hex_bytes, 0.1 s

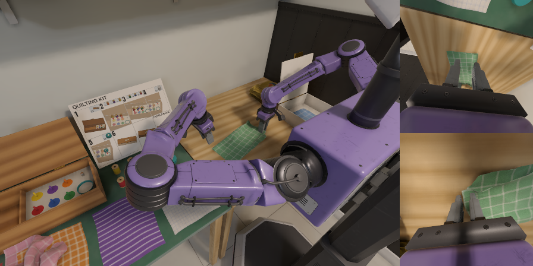R 323 704 804, -2 100 -1, -74 -2 -68, 19. L 21 558 587, 25 95 18, -57 0 82, 30. Base. Camera 717, -1 67 74, 100 2 0

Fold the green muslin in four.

7FA80A800800800800DDD800800800800800800AEE800800800
